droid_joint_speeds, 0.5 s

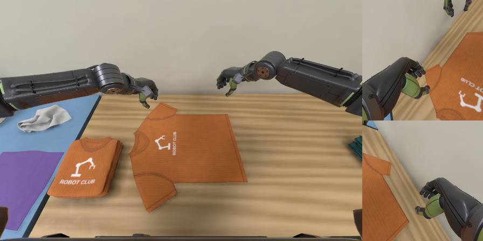R joints 92 48 -96 89 79 -41 16, 615 -192 189, 15 6 -99, 85 50 16, 36, tips 15 21 125, 21 72 125, 4 72 125, -13 73 121, -27 75 109. L joints 96 47 -100 109 59 -50 50, 541 126 188, 12 -5 -99, -90 42 -13, 35, tips 15 -22 124, 21 -72 125, 4 -72 125, -12 -73 122, -27 -75 109. Torso joints 427. Base. Head 0 50. Camera 101 0 592, 64 0 -77, 0 -100 0

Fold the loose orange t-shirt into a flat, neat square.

[-0.30, 0.03, 0.21, -0.31, 0.83, -0.11, -1.45, 0.63, 0.000, 0.000, 0.000, 0.000, 0.000, 0.000, 0.000, 0.000, 0.000, 0.000, 0.000, 0.000, 0.000, 0.000, 0.000, -0.16, 0.09, -0.06, -0.40, 0.98, 0.47, -1.64, 0.63, 0.000, 0.000, 0.000, 0.000, 0.000, 0.000, 0.000, 0.000, 0.000, 0.000, 0.000, 0.000, 0.000, 0.000, 0.000, 0.000, 0.000, 0.000, 0.000, 0.00, 0.00]
